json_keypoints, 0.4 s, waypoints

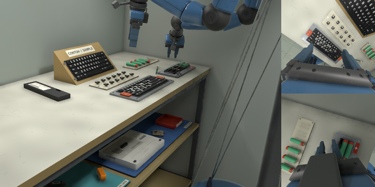R 466 -339 69, 21 -50 -84, -92 -38 0, 26. L 502 132 205, 12 -4 -99, 43 -90 9, 94. Base. Camera -15 1369 443, 33 -89 -32, -93 -37 7
{"right": {"points": [440.7, -278.1, 169.1, 487.3, -329.7, 68.7, 444.9, -347.3, 68.5]}, "left": {"points": [487.9, 137.0, 324.3, 526.6, 81.0, 210.2, 477.4, 183.4, 200.2]}, "base": [0.0, 0.0, 0.000]}

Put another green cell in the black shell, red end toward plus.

{"right": {"points": [491.5, -284.3, 174.0, 556.5, -312.4, 74.5, 525.4, -346.1, 74.3]}, "left": {"points": [488.4, 136.4, 323.8, 527.1, 80.6, 209.6, 477.8, 182.9, 199.8]}, "base": [0.2, -0.1, 0.000]}
